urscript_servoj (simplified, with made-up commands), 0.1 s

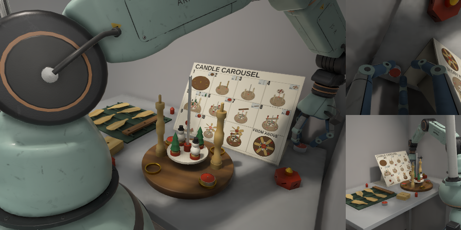R joints 29 56 63 10 58 -123, 547 -288 63, -1 10 -100, 1 100 10, 38, tips 0 -27 147, 24 14 147, -23 13 147. Torso joints 279. Base. Camera -165 -273 399, 77 50 -40, 55 -83 1
servoj([0.4992, 0.9739, 1.1027, 0.1726, 1.0061, -2.1548])
rq_move(187)
set_thumb([0.000, -0.027, 0.147])
set_index([0.024, 0.014, 0.147])
set_middle([-0.023, 0.013, 0.147])
set_torso([0.279])
set_base([0.000, 0.000, 0.0000])

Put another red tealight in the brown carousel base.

servoj([0.4743, 1.0702, 0.8990, 0.1672, 1.0976, -2.1146])
rq_move(186)
set_middle([-0.024, 0.013, 0.147])
